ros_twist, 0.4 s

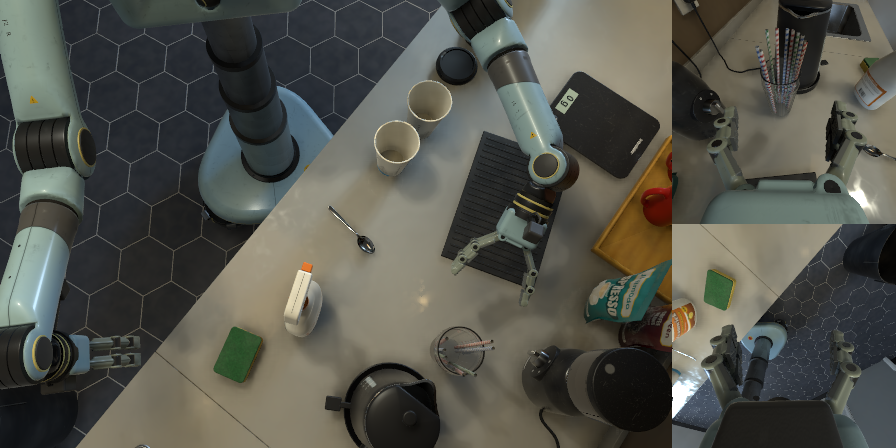R 630 -241 239, 0 0 -100, 0 -100 0, 104. L 597 410 174, 74 -50 -44, -57 -82 -1, 104. Camera 674 133 1120, -23 3 -97, 13 99 0

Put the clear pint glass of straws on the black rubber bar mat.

right_twist: {linear: {x: 0.000, y: 0.000, z: 0.000}, angular: {x: 0.00, y: 0.00, z: 0.00}}
right_gripper: {position: 0.104}
left_twist: {linear: {x: 0.045, y: -0.030, z: -0.022}, angular: {x: 0.13, y: 0.24, z: -0.07}}
left_gripper: {position: 0.104}
